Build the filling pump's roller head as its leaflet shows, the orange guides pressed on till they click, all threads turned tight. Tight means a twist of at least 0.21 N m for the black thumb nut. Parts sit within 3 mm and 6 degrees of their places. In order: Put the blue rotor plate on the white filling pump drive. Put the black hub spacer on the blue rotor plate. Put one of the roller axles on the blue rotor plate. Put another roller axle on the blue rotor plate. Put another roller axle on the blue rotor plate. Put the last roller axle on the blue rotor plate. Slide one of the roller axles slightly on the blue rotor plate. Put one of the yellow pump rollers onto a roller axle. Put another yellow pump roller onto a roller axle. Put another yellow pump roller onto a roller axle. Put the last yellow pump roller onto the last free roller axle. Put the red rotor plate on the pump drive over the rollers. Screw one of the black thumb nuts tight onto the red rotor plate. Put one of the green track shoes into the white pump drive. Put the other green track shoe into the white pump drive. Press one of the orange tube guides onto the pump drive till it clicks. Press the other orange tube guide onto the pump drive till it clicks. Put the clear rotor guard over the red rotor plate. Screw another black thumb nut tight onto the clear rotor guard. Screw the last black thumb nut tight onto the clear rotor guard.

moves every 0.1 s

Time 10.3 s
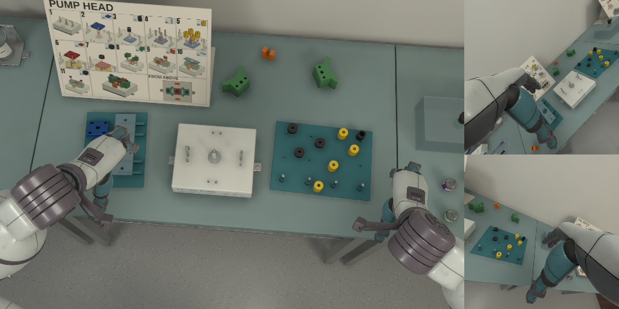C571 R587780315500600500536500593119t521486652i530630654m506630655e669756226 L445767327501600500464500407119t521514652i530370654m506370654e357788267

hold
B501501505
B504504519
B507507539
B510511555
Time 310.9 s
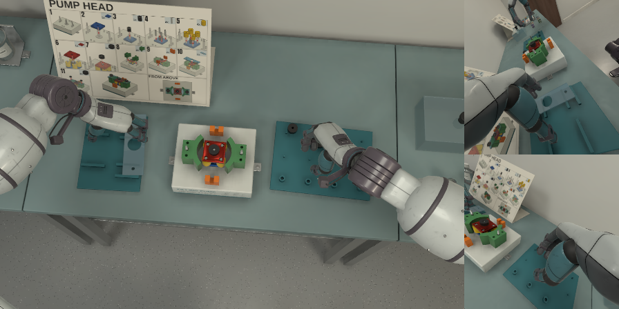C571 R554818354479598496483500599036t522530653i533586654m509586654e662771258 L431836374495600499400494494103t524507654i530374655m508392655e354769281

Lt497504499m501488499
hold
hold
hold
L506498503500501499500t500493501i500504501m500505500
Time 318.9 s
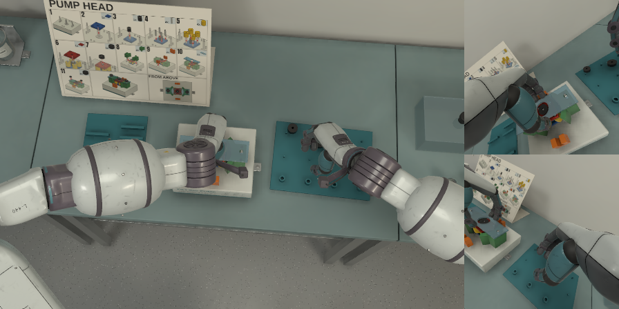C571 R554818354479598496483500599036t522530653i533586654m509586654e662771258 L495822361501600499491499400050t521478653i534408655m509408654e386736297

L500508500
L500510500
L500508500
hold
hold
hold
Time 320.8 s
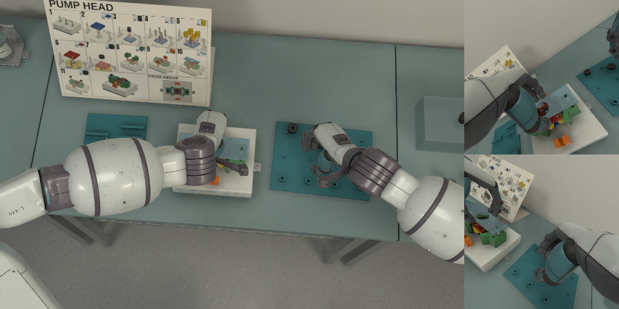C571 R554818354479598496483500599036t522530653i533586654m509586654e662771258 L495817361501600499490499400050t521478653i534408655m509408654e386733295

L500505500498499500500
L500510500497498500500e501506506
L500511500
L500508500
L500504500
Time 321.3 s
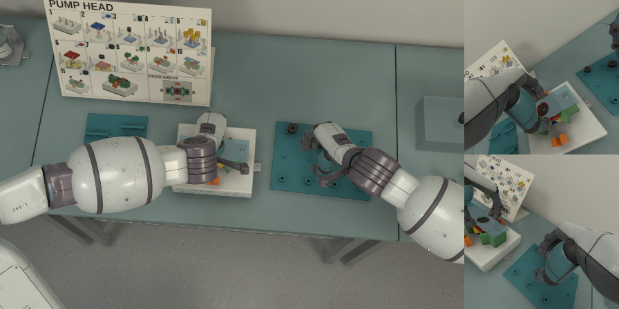C571 R554818354479598496483500599036t522530653i533586654m509586654e662771258 L495821361501600497492497400050t521478653i534408655m509408654e387735297

hold
hold
hold
L500505500
L500509500
L500510500
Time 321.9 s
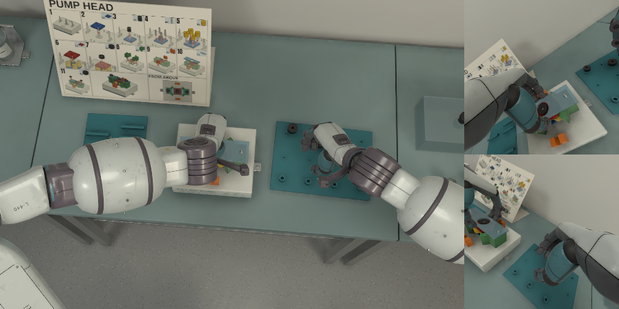C571 R554818354479598496483500599036t522530653i533586654m509586654e662771258 L495823361501600497492497400050t521478653i534408655m509408654e387736297

L500507500
Lt503475496
hold
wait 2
Lt502481497i499509499m500509498
Lt501494499i500503499m500503499
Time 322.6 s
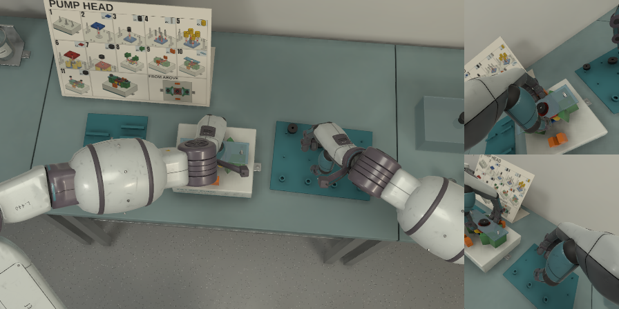C571 R554818354479598496483500599036t522530653i533586654m509586654e662771258 L495825361501600497492497400050t521478654i534408655m509408655e387736298

Lt500501500i500499500m500499500
L500500500
Li500499500m500499500
Lt500501500i500499500m500499500
Lt500502500i500497500m500497500
Lt500506500i500494500m500493500
Li500493500m500493500
Lt500503500
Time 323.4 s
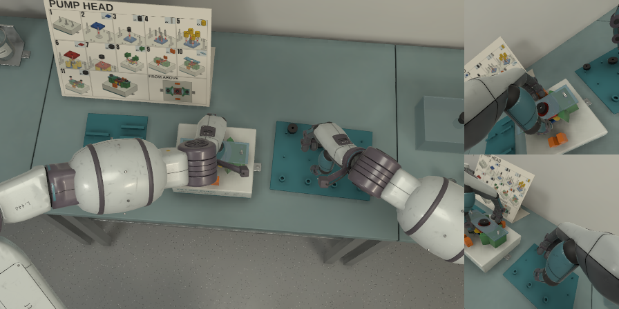C571 R554818354479598496483500599036t522530653i533586654m509586654e662771258 L495825361501600497492497400064t521485654i534401655m509400655e387736298

Li500498500m500499500
hold
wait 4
R499503508500497499500 L500491500
R497507516501492498500 L499483500
R495512526501486496500 L494479501500501499500
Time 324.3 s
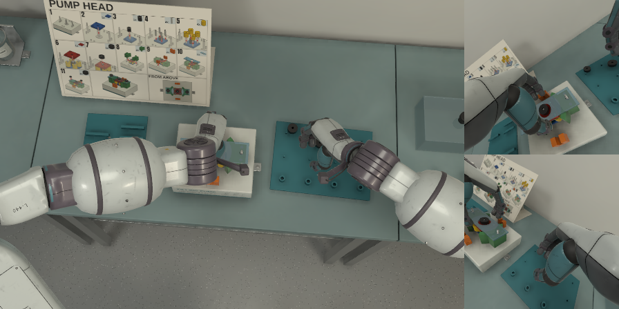C571 R554820358481598495476500597036t522530653i533586654m509586654e660771261 L494820361501600497492497400066t521486654i534399655m509399655e387735297

R495515533502481495500 L485484501
R493518540503476493500e481505533 L468489501500502498500
R492519543504472493500e478506535 L452495501500504497500e451524471
R492518542505472493500e477509536 L440499502500505496500e442534463
R492517539506473494500e477514533 L436501502499505495500e443538459
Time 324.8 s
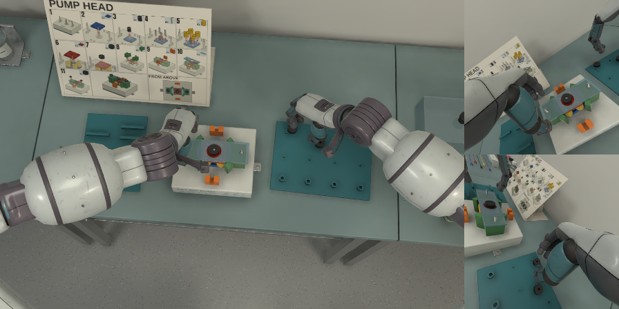C571 R551829378495600495436500577036t522530653i533586654m509586654e651774277 L474817362506600497486498401066t521486654i534399655m509399655e369742285

R494516534505477495500e479514529 L437501501499506495500e447540456
R496514530504482497500e481512524 L438501501499506495500e452541455
R498511522503489498500 L438501502499506495500e458542456
R498506514503493499500 L437501502499506494500e465542458
R499502507502497499500 L437501502499506495500e470541460
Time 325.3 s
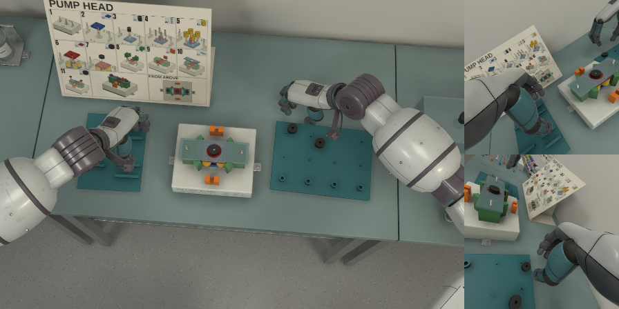C571 R549834390500600500420500560036t522530653i533586654m509586654e642780288 L446817362514599495476499403066t521486654i534399655m509399655e346763263

L438501501499505495500
L441500502499505496500
L447501502499504497500
L459501502499503498500
L472501501499502499500
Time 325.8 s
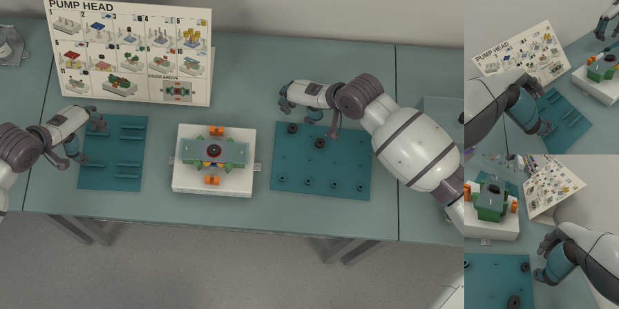C571 R549834390500600500419500559036t522530653i533586654m509586654e642780288 L417817363521598493468500405066t521486654i534399655m509399655e337778247

L486500501
hold
hold
L501500500500500500500
hold
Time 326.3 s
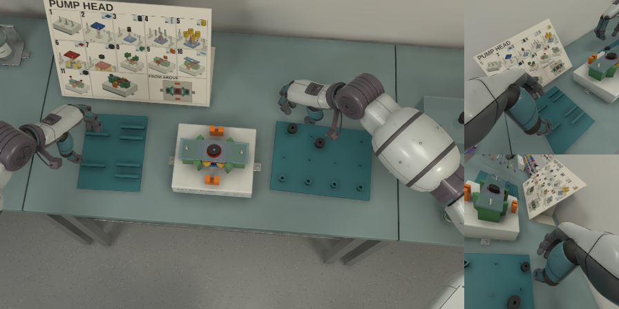C571 R549834390500600500419500559036t522530653i533586654m509586654e642780288 L415817363521598493468500405066t521486654i534399655m509399655e336779246

R499504498
R497510495
R495519492 L500500500
R494526491
R496528492
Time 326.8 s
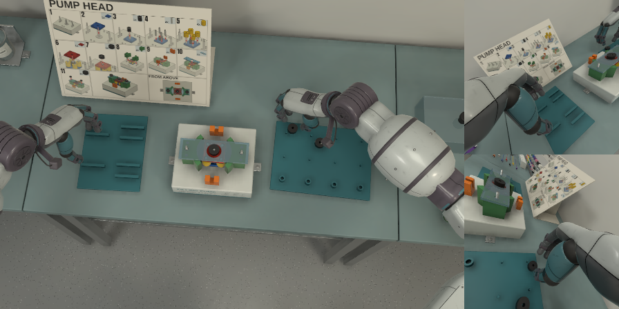C571 R547842387500600500419500559036t522530653i533586654m509586654e643783288 L415817363521598493468500405066t521486654i534399655m509399655e336779246

R497525495
R499519498e500506501
R500513499e500501500
R500508499e500501500
hold
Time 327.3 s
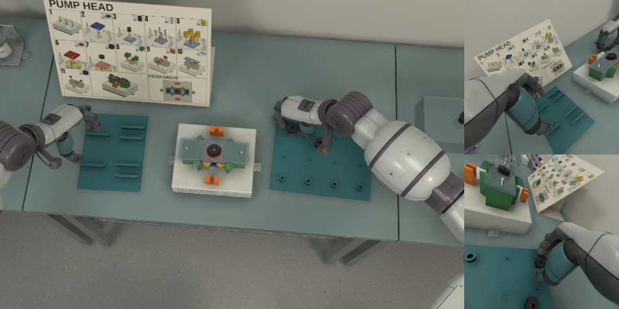C571 R547850386500600500419500559036t522530653i533586654m509586654e643785288 L415817363521598493468500405066t521486654i534399655m509399655e336779246

R500502500
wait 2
Rt500501500i500499500m500498500
Rt500504500i500496500m500495500
hold
Ri500496500m500495500
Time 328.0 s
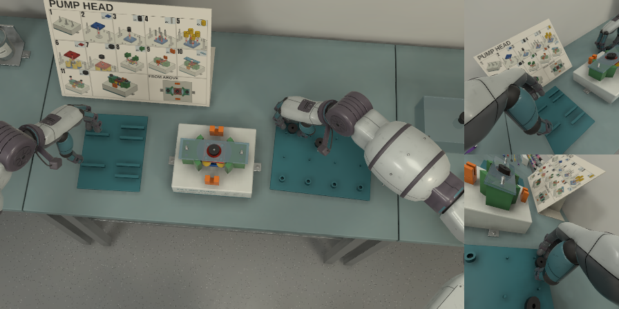C571 R547850386500600500419500559030t522532653i533583654m509582654e643786288 L415817363521598493468500405066t521486654i534399655m509399655e336779246

Rt500503500i500496500m500495500
Ri500496500m500495500
Rt500503500i500496500m500495500
Rt500503500i500496500m500495500
Rt499499500i500496500m499500500
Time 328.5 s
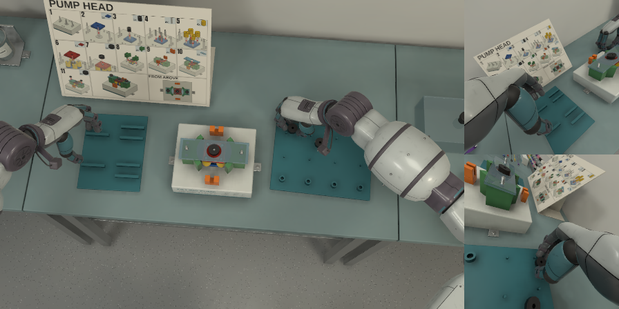C571 R547850386500600500419500559021t522535653i533577654m509576655e643786288 L415817363521598493468500405066t521486654i534399655m509399655e336779246

Ri500496500m500501499
Rt500503500i500499500m500497499
R500495500500499500500t501510498i500498499m500494498
R500487500
R498475499500496500500t501509498
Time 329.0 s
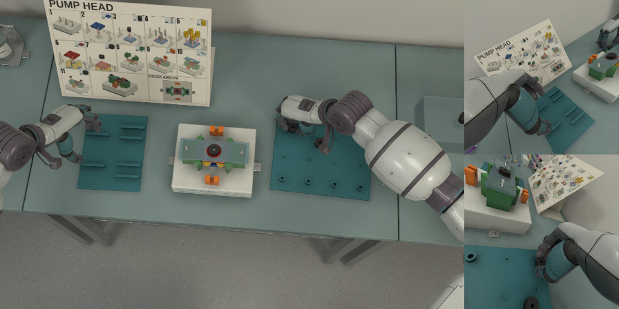C571 R547848386500600500419500559018t522536653i534576654m509574654e643785288 L415817363521598493468500405066t521486654i534399655m509399655e336779246

R495464496500491500500t501509498i499496499
R487457491500485500500t501511497i499495498m500495498e492487507
R479453485499480500500t501512497i499494498m500494498e488484510
R469456478499476499500t501513497i499493498
R462459473499473500500t501514496m499493497
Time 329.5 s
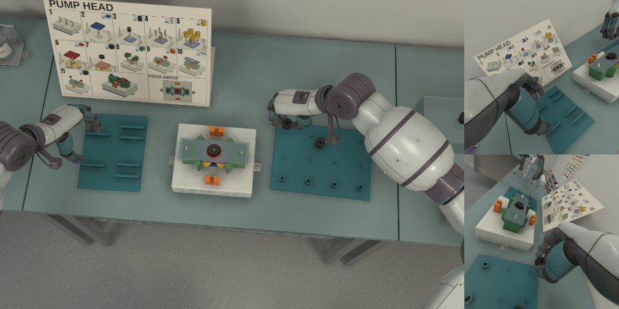C571 R539827381500600501406500535017t522538653i534576654m509573654e640780291 L415817363521598493468500405066t521486654i534399655m509399655e336779246

R458468470499473500500t502515496i498492497
R457473469499474500500e476493520
R458479471499477499500i498491497e475491519
R461483473499480500500e477493517
R467488477499485500500e480494514
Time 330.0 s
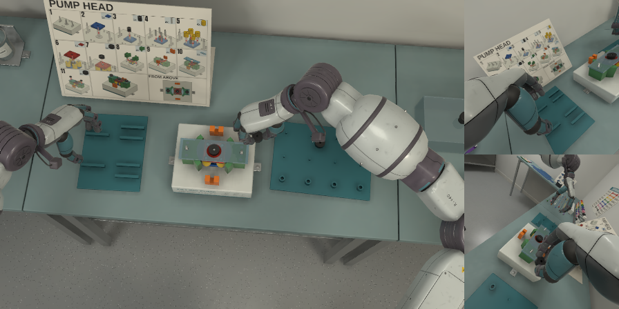C571 R518814366500600501400500493016t522538653i534576654m508573653e628776300 L415817364521598493468500405066t521486654i534399655m509399655e336780246

R475498481499489500500
R483503487499492500500t501512497i498492498m500496499
R491508494499495500500t501509497i499494498m501497499
R496508498t501509498
R499505500500499500500i499493498
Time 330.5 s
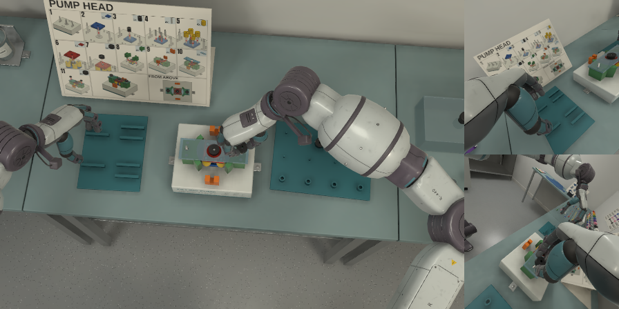C571 R511815360501600500402501481016t522538653i534576654m509572654e624777303 L415817363521598493468500405066t521486654i534399655m509399655e336780246

hold
hold
hold
hold
hold
hold
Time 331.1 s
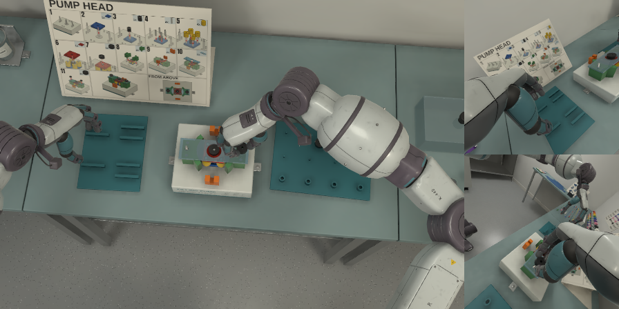C571 R511816360501600500402501480017t522537653i534576654m509573654e624777304 L415817363521598493468500405066t521486654i534399655m509399655e336780246

R500505500499500500500
R500511501
R500513501
R500509501500500501500
R500505500
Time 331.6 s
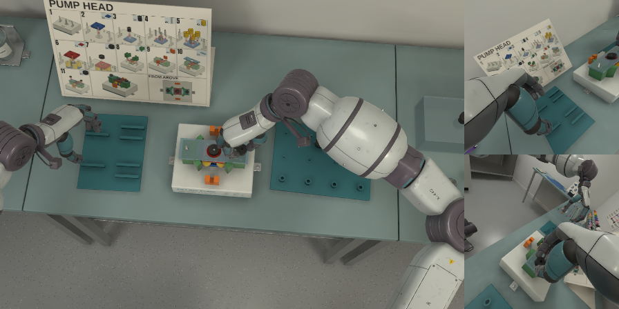C571 R510820361500600499402500480017t522537653i534576654m509573654e624780304 L415817363521598493468500405066t521486654i534399655m509399655e336780246

hold
hold
hold
R500503499t502511497e501498499
R500506499500503500500e502496498
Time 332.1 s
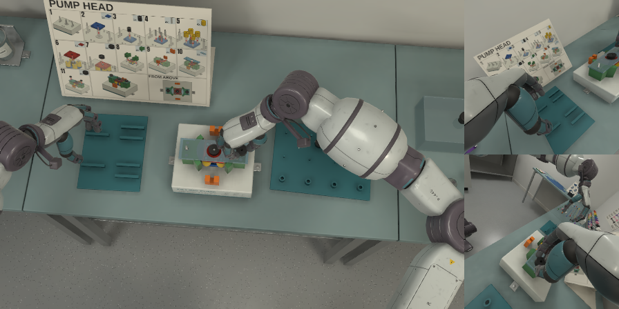C571 R510821361500600499402500480017t522537653i534575654m509573654e624780304 L415817363521598493468500405066t521486654i534399655m509399655e336780246

R501505500500519499500
R501502500500536499500t502513496i498493497
R501501498500543500500t502515495i498492497m499495498e523474477
R501501498500542501500t502516495
R501501499500540500500t502515496m500494498
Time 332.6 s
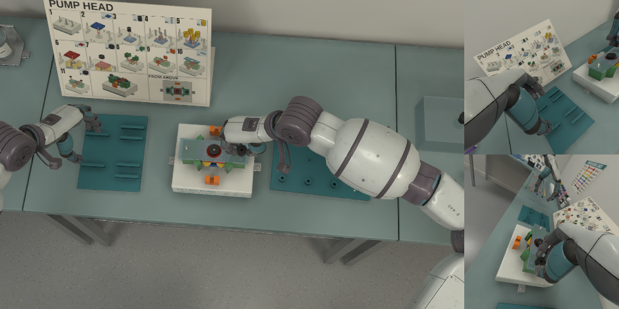C571 R511822361500600498408501540016t522538652i534576654m508573653e632771296 L415817363521597493468500405066t521486654i534399655m509399655e336779246

R500501499500539500500m500494498e504467486
R500501499501538500500
R500501498501538499500e496485498
R500501499501538499500e492507509
R500501499500536499500e491520515
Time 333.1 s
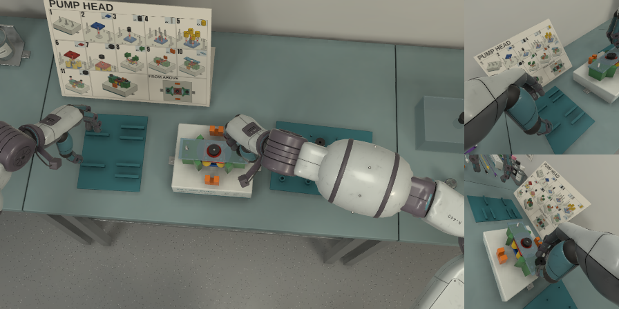C571 R511822361500600499452501588016t522538652i534576654m508573654e632762293 L415817363521598493468500405066t521486654i534399655m509399655e336779246

R500501499500531500500
R500501499500522499500
hold
hold
hold
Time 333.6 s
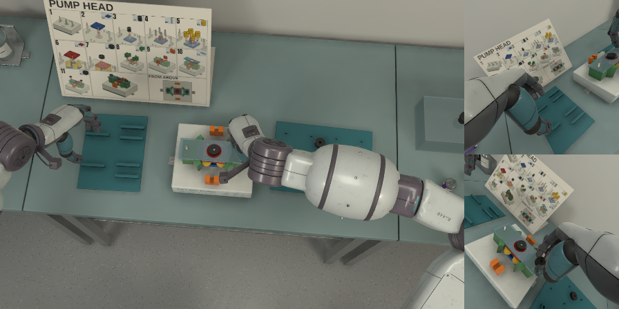C571 R511822360500600499475501597016t522538652i534576654m508573654e628764297 L415817363521598493468500405066t521486654i534399655m509399655e336780246

R499500503501500500500t502511497i498493498m500495498
R496499506t501504499i499498499m500498499
R489498509501501500500t500501500i500501500m500501500
R482499511t500502499
R481500516t502504499i501503501m500503501
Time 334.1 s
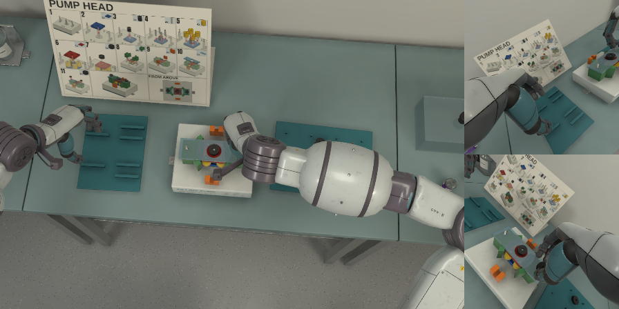C571 R508821362500600500476500597026t520528654i533576654m508573653e624764299 L415816363521598493468500405066t521486654i534399655m509399655e336780246

R487500520i500503500
R498500522t500506498i500504500m500504500
R507500520t498501499i500507500m500509500
R514500514t497496500i500507501m500510501
R519500508t494494501m500508501
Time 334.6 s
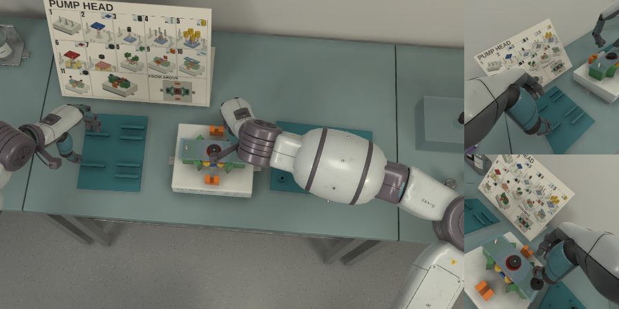C571 R507821372500600500476500597029t526535652i534584654m508584654e621765302 L415817363521598493468500405066t521486654i534399655m509399655e336780246

R519500499t493493500i500503500
R518501491t493490501e517500488
R512501484t495488501i500501500
R504500480t498487502
R494501481t501490502
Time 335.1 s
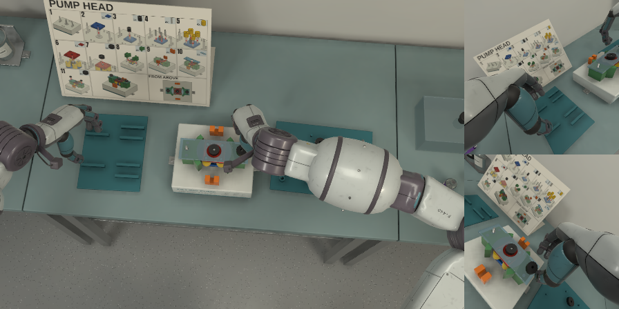C571 R513821366500600500476500597041t517525653i534586655m509586655e628766298 L415817363521598493468500405066t521486654i534399655m509399655e336779246

R486500486t502496501
R482500494t503503500
R482500501t503507500e485494509
R486500510t503508500
R490500516t502509499
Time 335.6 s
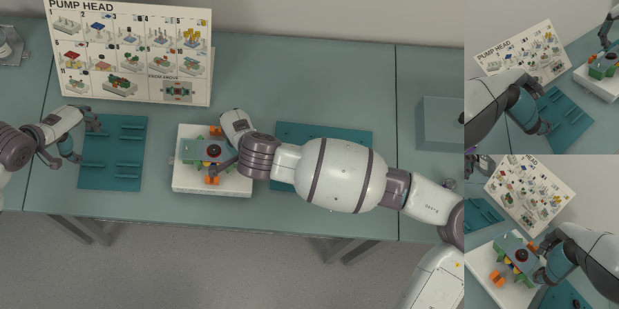C571 R505821365500600500476500597044t522522654i534586655m509586655e622764301 L415817363521598493468500405066t521486654i534399655m509399655e336780246

R498500519t501511499
R506501520t499512498
R514501515t497510498
R520501509t494505499
R520500499
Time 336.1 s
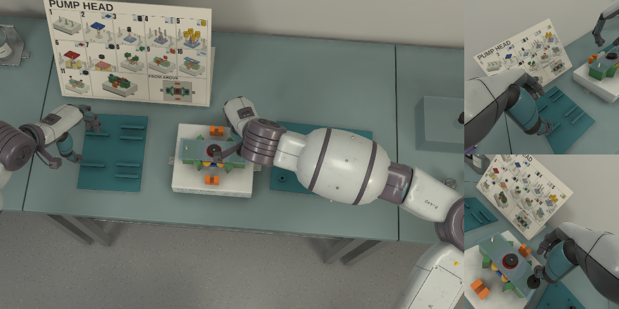C571 R509822372500600500476500597028t523538652i534586655m509586655e622766302 L415817364521598493468500405066t521486654i534399655m509399655e336780246

R517500491t496497500e517500488
R510500485t498495501e512497490
R503500482t499492501e508497493
R494501482t501490502e502497498
R487501485t502490502
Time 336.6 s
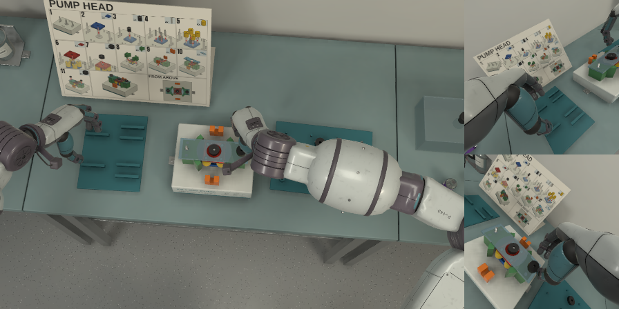C571 R512821365500600500476500597034t515531652i534586655m509586655e628765297 L415817363521598493468500405066t521486654i534399655m509399655e336779246

R481501492t506492502
R479501500t508497501
R482500509t508501500
R488500516t506505500
R497500520t504508499
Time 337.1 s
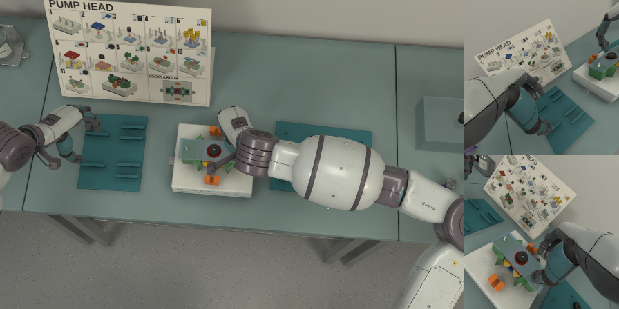C571 R504821367500600500476500597044t525522654i534586655m509586655e621765302 L414817363521598493468500405066t521486654i534399655m509399655e336779246

R505500519t501509499e497501502
R513500514t498510499e506500496
R519500509t494507499
R521501500t492503499
R518502492t491498500
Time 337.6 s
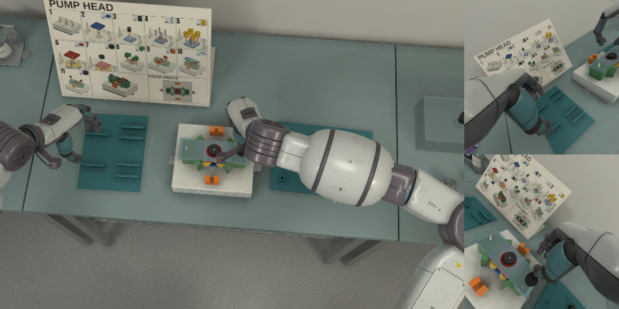C571 R510821372500600500476500597028t526538652i534586655m509586655e624766301 L414817363521597493468500405066t521486654i534399655m509399655e336779246

R512501485t492494501
R505501482t495490502
R500501486t498489502
Rt501490501
Rt503492501
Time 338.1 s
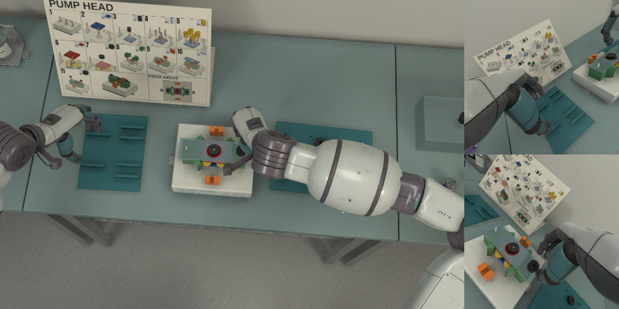C571 R513822366500600500476500597037t516528653i534586655m509586655e628766297 L415817363521598493468500405066t521486654i534399655m509399655e336779246

Rt504495501
Rt505498501
R497499497t504501500
R491500493t504502500e495494502
R485500492t503504500
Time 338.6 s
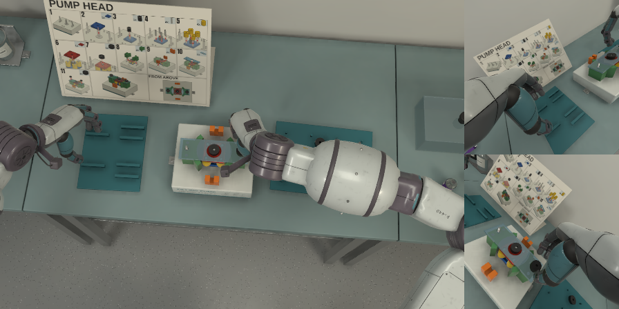C571 R511822364500600500476500597041t520524654i534586655m509586655e628766298 L415817363521598493468500405066t521486654i534399655m509399655e336779246

R481500497t504505500
R481500505t504506499
R485500513t504507499
R493501518t502509499
R502501520t500508499
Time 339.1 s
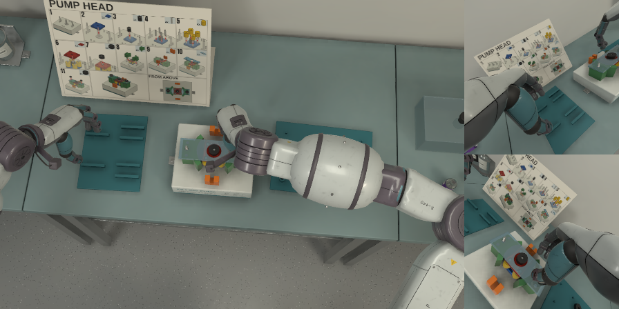C571 R504822368500600500476500597038t526528654i534586655m509586655e621765302 L414817363521598493468500405066t521486654i534399655m509399655e336780246

R510501517t498507499
R517500511t496505499e510502494
R520500503t494502500e514499490
R519500495t493498500
R515501488t494495501
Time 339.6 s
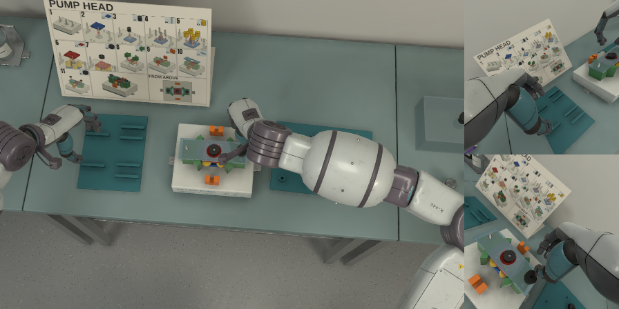C571 R512821371500600500476500597027t522539652i534586655m509586655e625766300 L415817363521597493468500405066t521486654i534399655m509399655e336780246

R508501483t495492501
R499502481t498489502
R490502482t500488502
R484501488t503490502
R480501496t507494501
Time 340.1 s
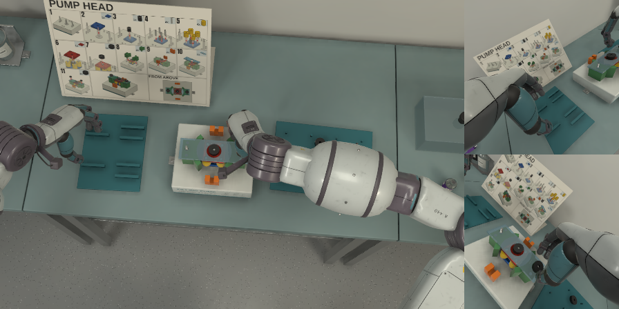C571 R510822364500600500476500597041t515524654i534586655m509586655e627766298 L415817363521598493468500405066t521486654i534399655m509399655e336780246

R481501505t508499500e484494510
R485501512t508503500e486496509
R493500517t505507499
R502501519t503509499
R510500518t500510499
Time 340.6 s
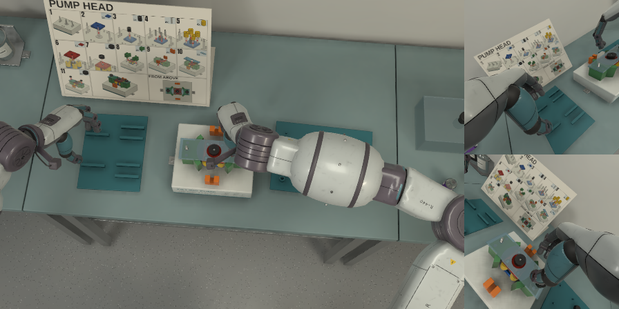C571 R505822370500600500476500597041t529525654i534586655m509586655e620765303 L414817363521598493468500405066t521486654i534399655m509399655e336780246

R516500512t496510499
R520500505t492508499
R521500496t490503500
R517501488t490497500e516499488
R509501482t491493501e513498490
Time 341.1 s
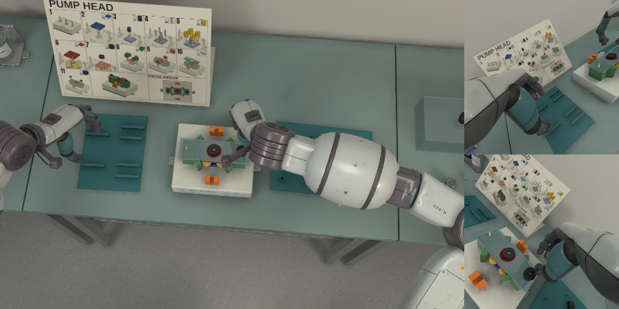C571 R512822370500600500477500597024t524542651i534586655m509586655e626766299 L415817364521597493468500405066t521486654i534399655m509399655e336780246

R499501480t493488502e505496495
R490501482t498489502
R489502484t502489502
R494501485t506493502
R499501488500491500500t507497501
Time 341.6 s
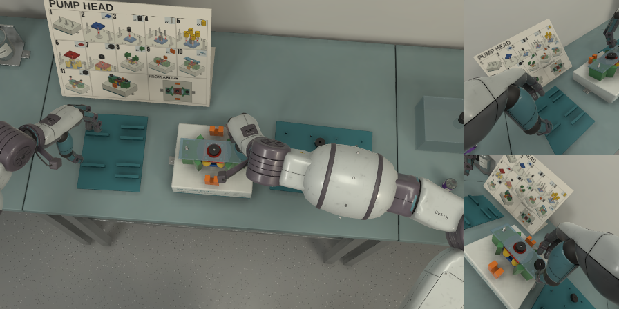C571 R510822361500600500475500597040t518526654i534586655m509586655e627765298 L414817363521597493468500405066t521486654i534399655m509399655e336779246

R501500494500475500500t504502500e516502488
R502501498500463500500e518506487
R502499501500460500500t501504500
R501500501499460501500t501502500
R500500502499460501500
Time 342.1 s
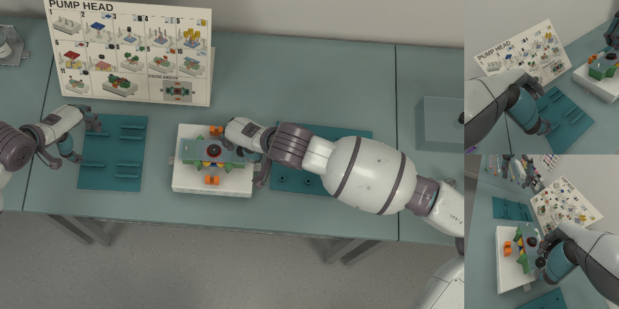C571 R511822360501600500423501564036t521529654i534586655m508586655e634770294 L415817363521598493468500405066t521486654i534399655m509399655e336779246

R500500501499460501500e499525507
R500500501500461501500
R500500501500459501500
R500501501499456500500e478524521
R500501501499457500500
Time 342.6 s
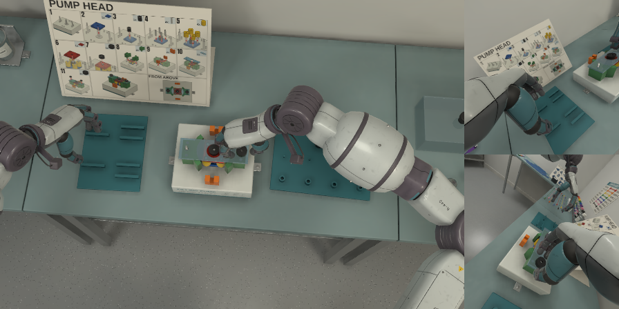C571 R511822360500600501400500497036t521529654i534586655m508586655e630783300 L415817363521598493468500405066t521486654i534399655m509399655e336779246

R499500501499464500500
R499500500499474500500e478507516
R500500500499486499500
hold
hold
